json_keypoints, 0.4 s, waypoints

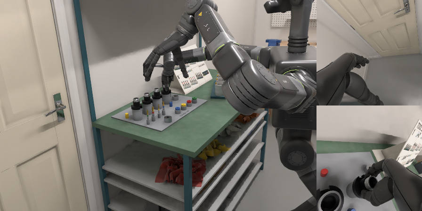R 631 -505 109, 0 0 -100, 37 -93 0, 29, tips 15 25 124, 25 68 125, 7 69 125, -9 40 58, -21 40 53. L 407 292 422, 0 0 -100, -97 -25 0, 96, tips 15 12 123, 21 -106 124, 4 -106 125, -13 -107 122, -28 -104 102. Base. Camera 180 1141 668, 27 -89 -37, -96 -27 -5
{"right": {"points": [630.7, -504.0, 229.0, 621.7, -481.9, 108.9, 639.7, -527.2, 109.1], "thumb": [15.3, 24.9, 123.9], "index": [24.5, 68.1, 125.4], "middle": [6.9, 69.3, 125.0], "ring": [-9.3, 40.3, 58.1], "little": [-21.1, 39.8, 52.8]}, "left": {"points": [407.3, 291.9, 541.7, 351.2, 277.9, 421.7, 463.6, 306.6, 421.8], "thumb": [15.1, 12.0, 123.1], "index": [21.1, -105.7, 124.2], "middle": [4.0, -106.2, 125.3], "ring": [-12.5, -106.9, 121.5], "little": [-28.1, -104.4, 102.2]}, "base": [0.0, 0.0, 0.000]}

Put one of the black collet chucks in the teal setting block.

{"right": {"points": [631.7, -504.9, 250.9, 625.5, -489.5, 130.9, 638.1, -521.0, 131.0], "thumb": [19.3, 61.7, 108.1], "index": [20.9, 46.2, 117.7], "middle": [5.4, 50.1, 116.4], "ring": [-10.3, 41.5, 56.7], "little": [-21.1, 40.6, 52.0]}, "left": {"points": [408.0, 291.0, 541.7, 351.9, 276.9, 421.6, 464.3, 305.6, 421.8]}}
